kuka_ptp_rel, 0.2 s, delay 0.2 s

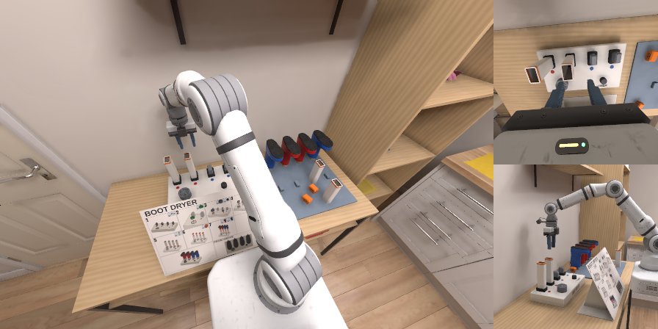R joints -20 36 78 0 66 20, 643 214 292, 0 0 -100, 0 -100 0, 45. Torso joints 581. Base. Head -17 47. Camera 0 128 792, 65 -20 -73, -29 -96 0

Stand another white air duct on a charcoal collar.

PTP_REL {A1 4.12, A2 -3.78, A3 5.59, A4 0.08, A5 -2.05, A6 -4.16}
